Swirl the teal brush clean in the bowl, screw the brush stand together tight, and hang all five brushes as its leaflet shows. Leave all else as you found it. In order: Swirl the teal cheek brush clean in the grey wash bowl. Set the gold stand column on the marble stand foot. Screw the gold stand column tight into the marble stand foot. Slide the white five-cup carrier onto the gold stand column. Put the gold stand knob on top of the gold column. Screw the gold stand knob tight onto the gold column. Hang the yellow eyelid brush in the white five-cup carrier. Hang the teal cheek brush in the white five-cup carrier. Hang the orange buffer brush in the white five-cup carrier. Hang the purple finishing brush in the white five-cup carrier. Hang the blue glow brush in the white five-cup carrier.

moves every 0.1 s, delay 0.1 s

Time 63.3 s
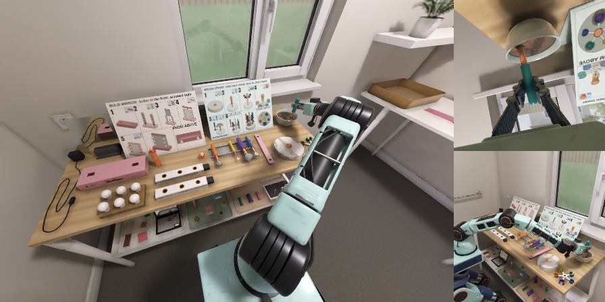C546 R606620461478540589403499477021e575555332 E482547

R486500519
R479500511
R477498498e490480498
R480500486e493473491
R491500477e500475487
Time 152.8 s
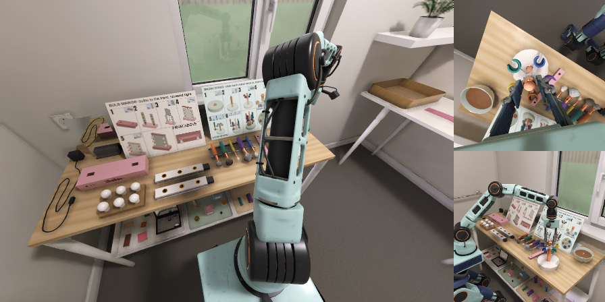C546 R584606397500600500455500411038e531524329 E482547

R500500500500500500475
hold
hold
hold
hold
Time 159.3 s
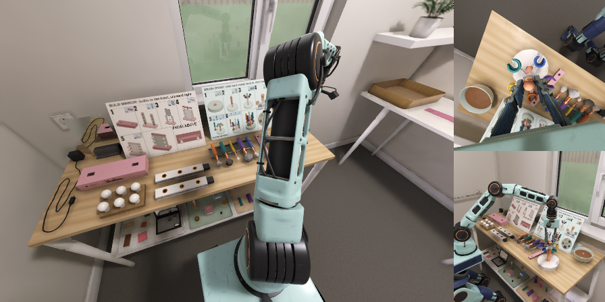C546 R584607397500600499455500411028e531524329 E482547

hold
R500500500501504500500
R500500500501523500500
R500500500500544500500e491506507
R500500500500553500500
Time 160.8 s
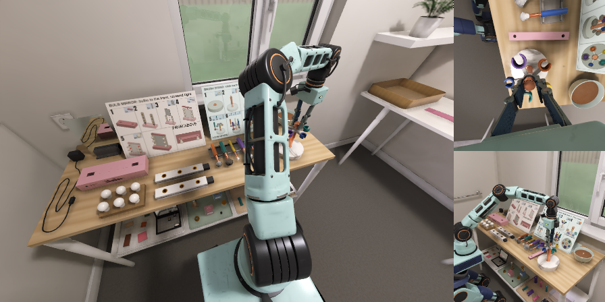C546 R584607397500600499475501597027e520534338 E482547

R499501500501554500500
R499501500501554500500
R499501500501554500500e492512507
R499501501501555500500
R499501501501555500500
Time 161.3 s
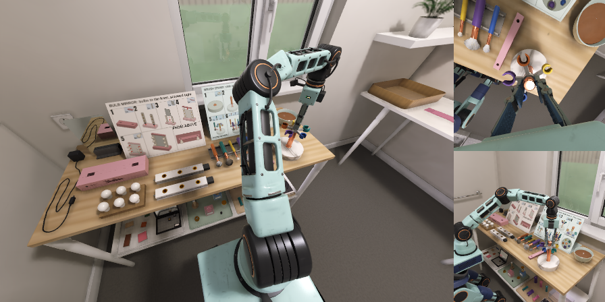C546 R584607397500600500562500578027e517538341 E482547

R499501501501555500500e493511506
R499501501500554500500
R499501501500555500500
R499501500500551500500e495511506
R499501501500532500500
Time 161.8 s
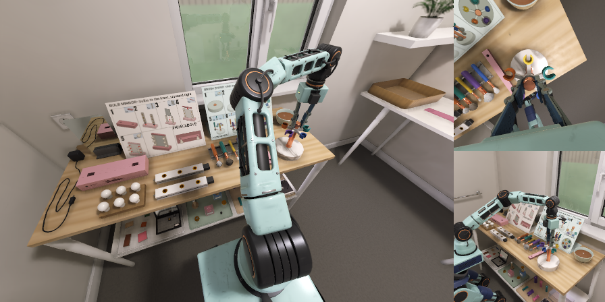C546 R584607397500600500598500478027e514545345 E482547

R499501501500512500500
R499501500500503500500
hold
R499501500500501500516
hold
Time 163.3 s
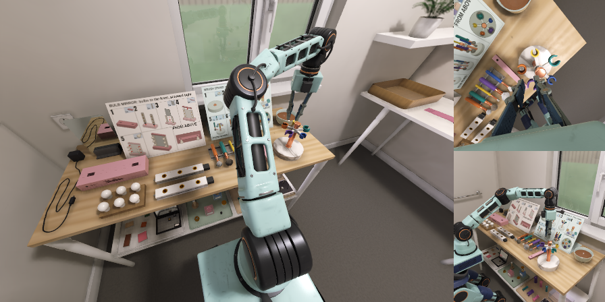C546 R573595398501600498597499476026e510541342 E482547

R451499503497490500500e469499491
R449503503497490500500e469500490
R450508502497491501500e470502490
R451511502497491501500e472504491
R452515503497490501500e473506491
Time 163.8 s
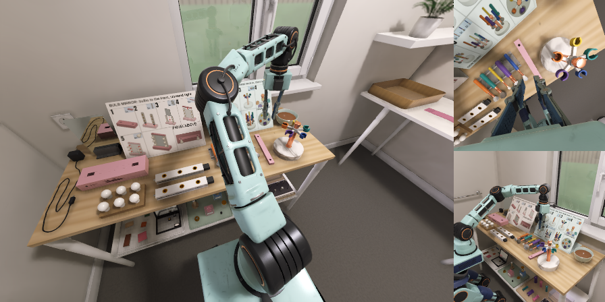C546 R543597400502600493600498496026e489541336 E482547

R453518503497490500500e475508492
R455522502497490500500e476510492
R457526502497490501500e478511493
R460530502497490501500e480513495
R463533502497491500500e480515495
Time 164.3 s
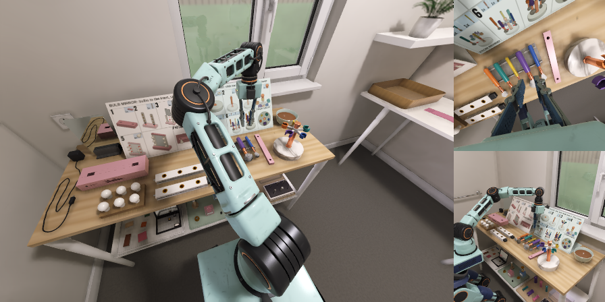C546 R520610401503599487599499515026e477547332 E482547

R466538501498491500500e481517496
R473539501498491500500e485517498
R482532500498492501500e490515500
R489522500499494501500
R495510500499497500500
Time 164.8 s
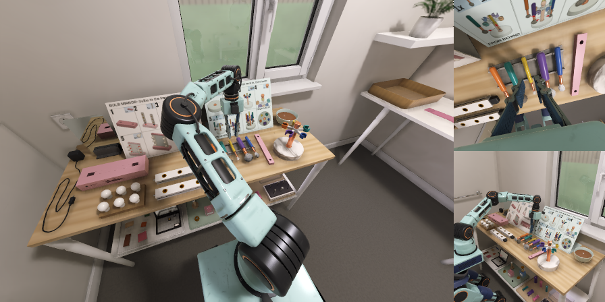C546 R507627401505599484596500529026e470554331 E482547

R499503500500499500500
hold
hold
hold
R502518498
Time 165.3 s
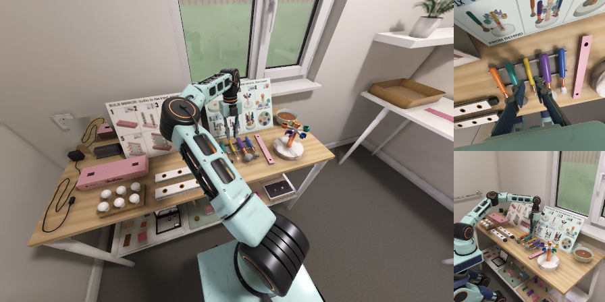C546 R506629401505599484595500531026e469556331 E482547

R503535497
R502539498
R501532499
R500521499
R500512500e497509501
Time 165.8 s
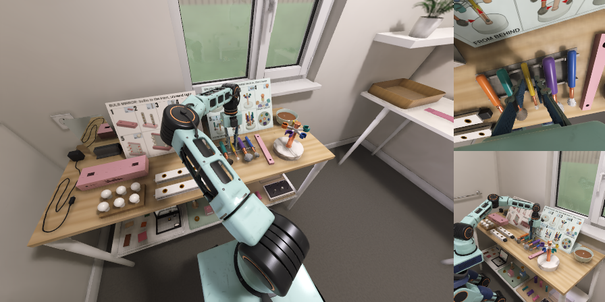C546 R507645400505599484595500531026e467562332 E482547

R500505500
R500501500
hold
R500500500500500500474
R500500500
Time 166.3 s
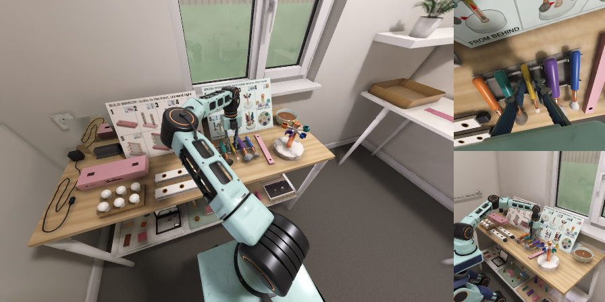C546 R507647400506599484595500531026e467563333 E482547

hold
hold
hold
hold
hold
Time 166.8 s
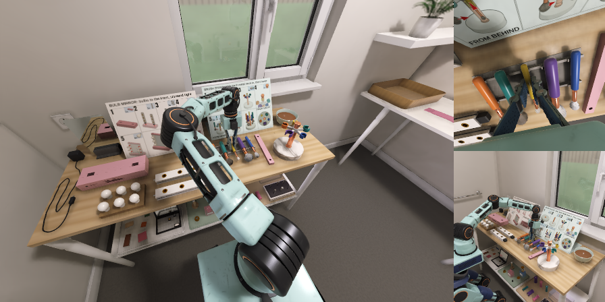C546 R507647400505599484595500531012e467563333 E482547

hold
R500488500
R501475502501501500500
R508465509507501502500
R515462516513501504500
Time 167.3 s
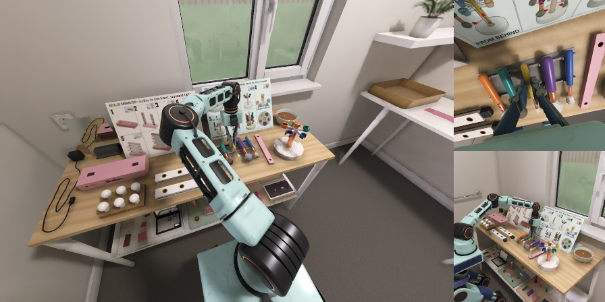C546 R509638402505599488595499530012e468558331 E482547

R521461521517501505500e507473491
R524464523518501504500e508477493
R525467524517501504500e511478495
R528468525517501504500
R531471525518502504500
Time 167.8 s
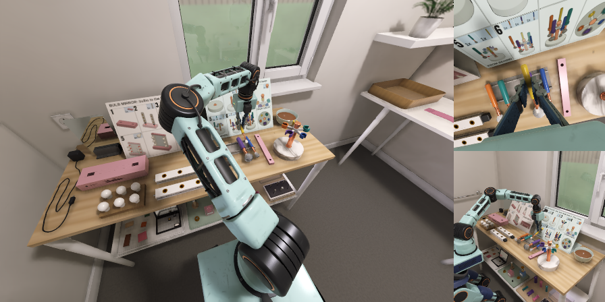C546 R520620413497598517596498528012e472546328 E482547

R532473526518502504500
R534476525518501504500e520486503
R536478524518501504500e521488505
R538479523518502504500e524488505
R539480522518502504500e527489506
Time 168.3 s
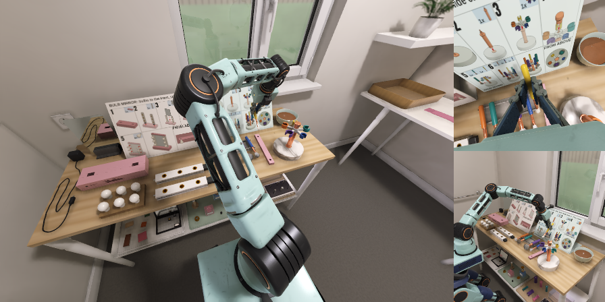C546 R541605428489585551597497525012e486536330 E482547

R541483520518501504500e530491508
R543486517517501504500e532493509
R545488513518502504500e534496510
R545491508518501504500e534499510
R546494500518501504500e535500510
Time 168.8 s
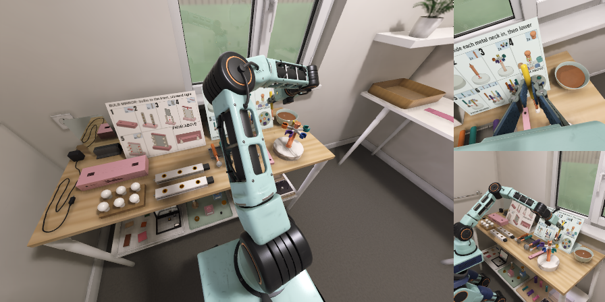C546 R564597436485563576598497522012e504533335 E482547

R546498492518501505500e536502509
R542502481518501505500e534503507
R537505472517502504500e532504506
R529506465517501504500e531504505
R522508462516501504500e531507505
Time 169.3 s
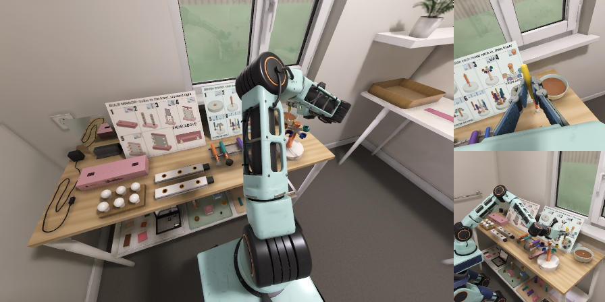C546 R586599424483533593598498518012e523534339 E482547

R515507469514500504500e526508505
R508505479510500503500e520508504
R503503490505500502500e510505502
R500501497
hold
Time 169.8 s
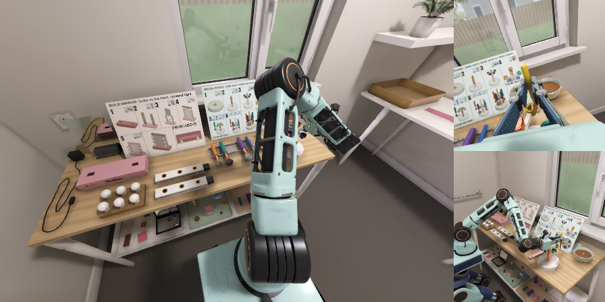C546 R590600414483516597599500517012e531537340 E482547

hold
hold
R497498495
R494496490
R495497489
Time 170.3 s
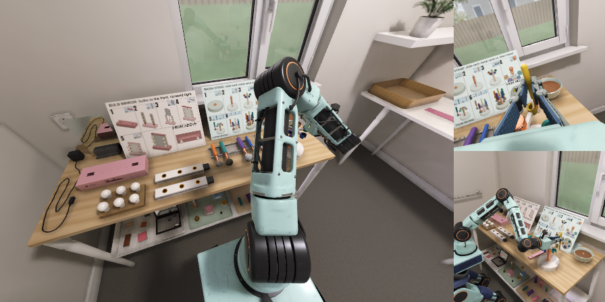C546 R589599412484517597599500517012e530535339 E482547

R496500490500499500500
R498501492
R498501494
R499504497
R500507499
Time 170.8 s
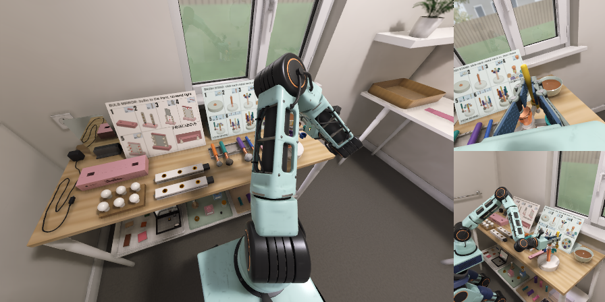C546 R588600408483516597599500517012e530535339 E482547

R500511499
R499512499e501509507
R499511499
R500511499
R499510500
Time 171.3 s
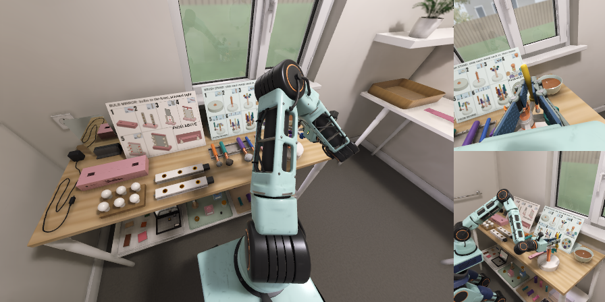C546 R588605408483516597598500518012e532539341 E482547

R499504499
hold
hold
R499504499499500500511
hold
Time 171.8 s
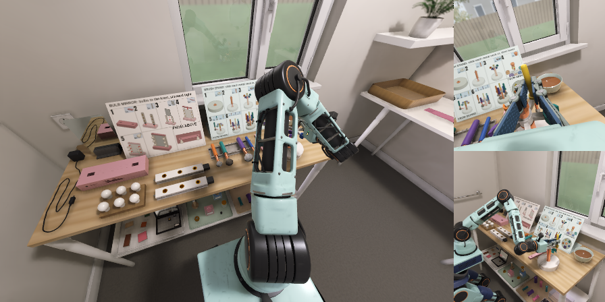C546 R588605409483516597599500517013e531539341 E482547

hold
hold
hold
hold
hold
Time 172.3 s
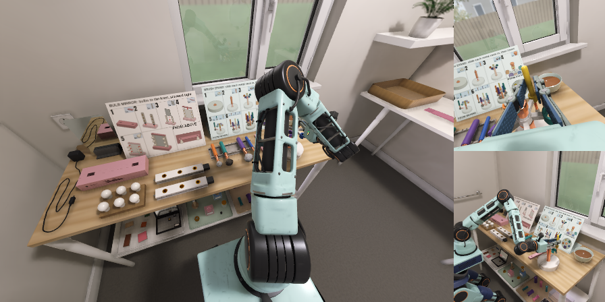C546 R588605408483517597598500517022e532539341 E482547

hold
R499498492
R501489484
R504476476e499484488
R502468476499500499512e493478484
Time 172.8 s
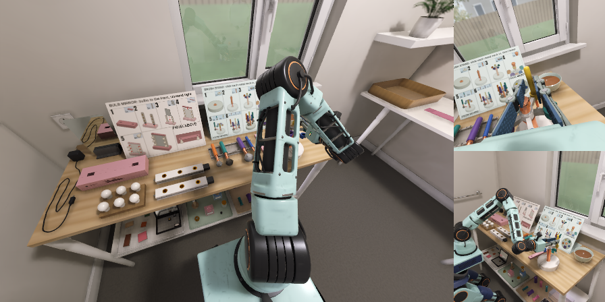C546 R589600402483517597599500517023e531534338 E482547

R485473486493499498500e474471478
R467481497486499497500e454468472
R457488501482499496500e444471468
R457493501482499495500e446479467
R457498501482498495500e449487469
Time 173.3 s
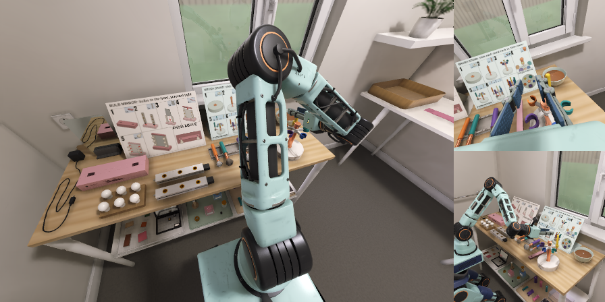C546 R573591399484541589598499519035e508520323 E482547

R456500501482498496500e450494473
R456502501482499496500e451502477
R456504501482499495500e454508482
R456506501482498495500e458513487
R456509501482498496500e463517492
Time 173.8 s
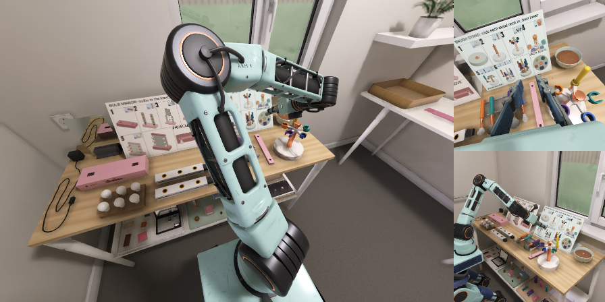C546 R549592399487571569597497522035e482521311 E482547

R457511501482499496500e467520495
R457513501482499496500e471521498
R458515500482498496500e476522501
R459517500482498496500e480522504
R460519500482499496500e483522507
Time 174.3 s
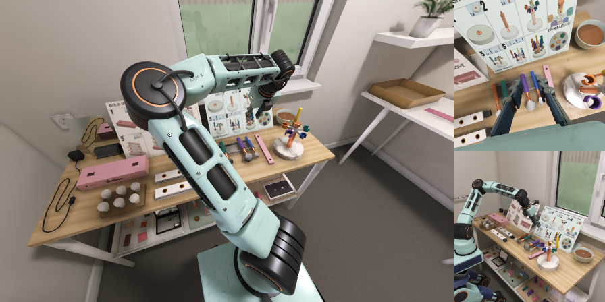C546 R526599399492591541597497525035e467533310 E482547

R461521500482499496500e487522509
R462523500482498496500e490523512
R463525499482498496500e493524515
R466528499482499496500e496525517
R469531499482499496500e499526520
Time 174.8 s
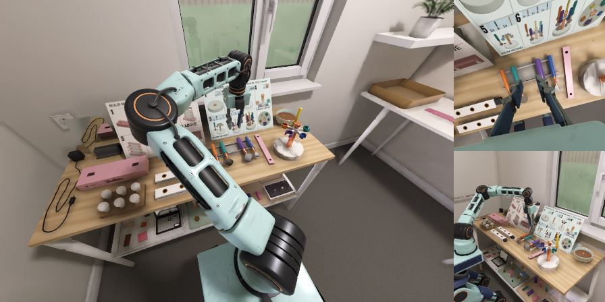C546 R507610399500599511596497528035e462544316 E482547

R472533499483499497500e502528522
R475534499483499497500
R482528498485499497500
R491518499490499498500
R496509499495499500500
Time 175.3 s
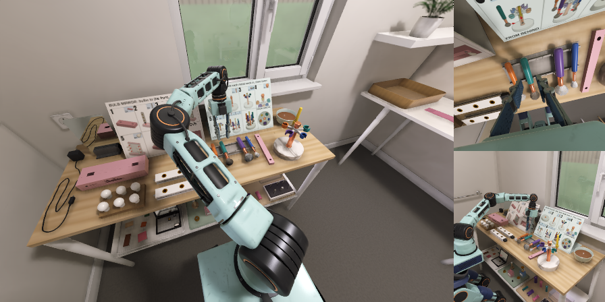C546 R494627398508597479595499531035e464560329 E482547

hold
hold
hold
hold
R501517498
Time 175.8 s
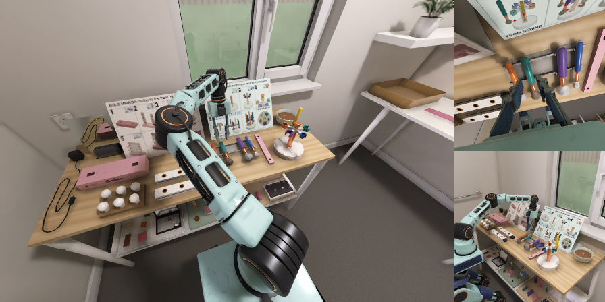C546 R494628398508597477595500531035e464560329 E482547

R502533495
R501538496e491519499
R500532498
R500521499
R501511499
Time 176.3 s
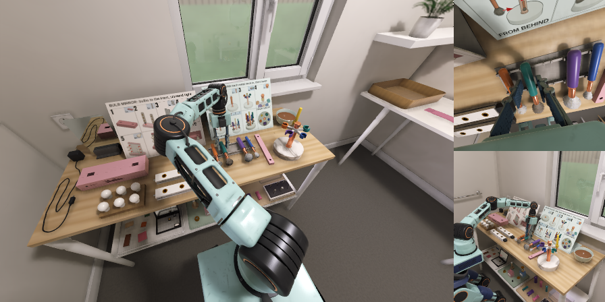C546 R494644396508597477595500531035e461568329 E482547

R500504500
hold
R500500500
R500500500500500500465
R500500500
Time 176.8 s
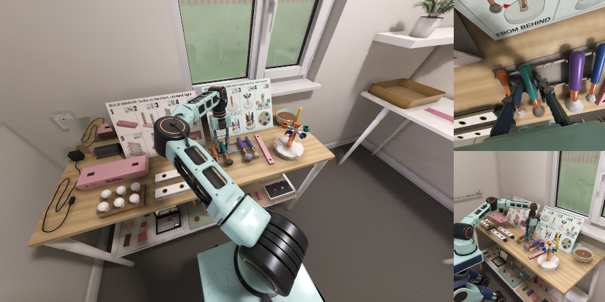C546 R495645396508597477595500531035e461568329 E482547

hold
hold
hold
hold
hold
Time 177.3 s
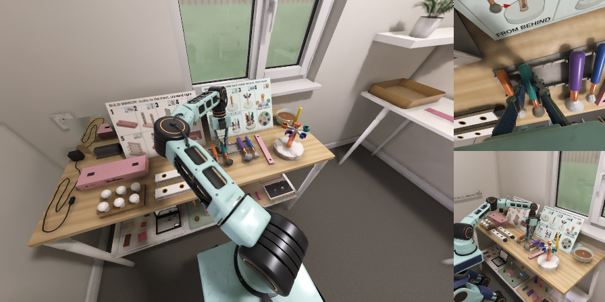C546 R494646396508597477595500531021e461568329 E482547

hold
R500488500
R502475499501500500500
R513464493508501502500e494475484
R525460488514502503500e488468472
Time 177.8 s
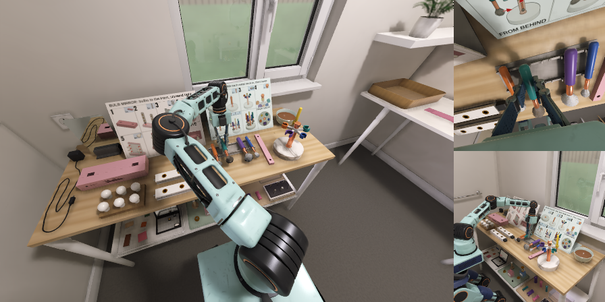C546 R495638396507598480595500531021e461565328 E482547

R533460484517502503500e490464469
R538464484516502502500e496466472
R542467485516502502500e501468476
R543470486516502503500e505471481
R545473487517502503500e510471485
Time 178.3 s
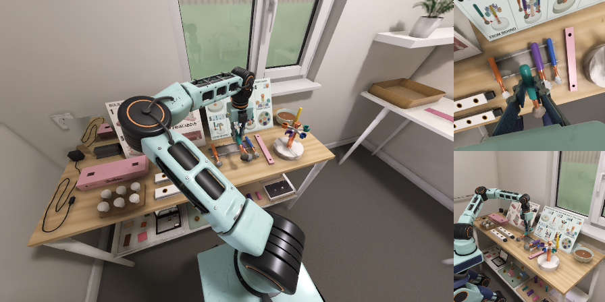C546 R518617387499599515597497526021e459543311 E482547

R547475488517502503500e514471489
R549477489517502503500e520472494
R550479489517503503500
R551481490517503503500
R552483491517502502500
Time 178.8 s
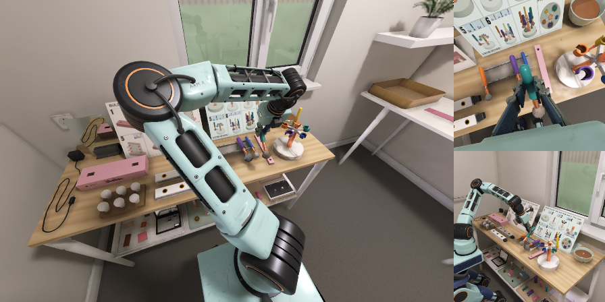C546 R544605381494588547598496521021e472526308 E482547

R553485492517502503500e543473505
R553486494517503503500
R554489496517503503500
R554490498517502503500e563479505
R552492500516502503500e561490511
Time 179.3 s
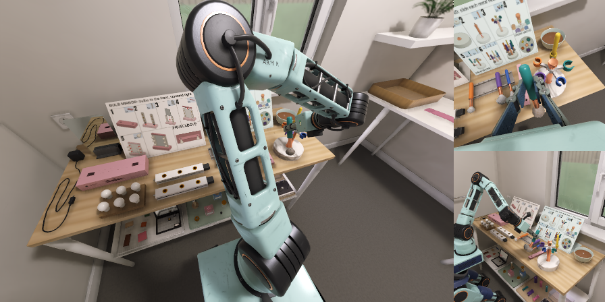C546 R573598378491568573599496516021e502512310 E482547

R550494504516502503500e555502521
R550496509516503502500e553513528
R550500514516503503500e554520530
R544504522517502503500e552527530
R539508532518503503500e547533530
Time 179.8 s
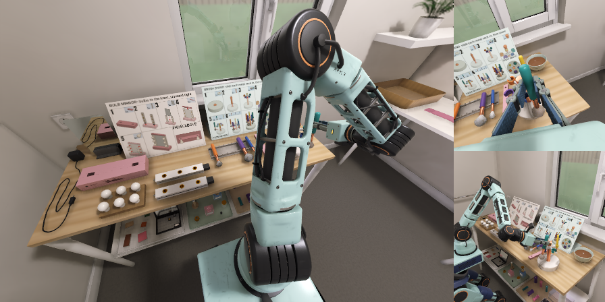C546 R600597384490541590599498512021e533520325 E482547

R525510533515503503500
R511509526512502503500
R502505515507502501500
hold
R498501501500500500500
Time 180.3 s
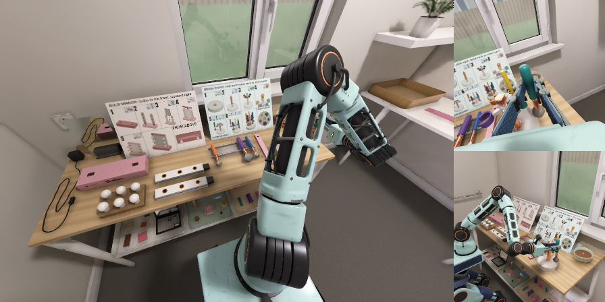C546 R607600396492524597600500508021e543529331 E482547

hold
hold
hold
R492498502
R485497503
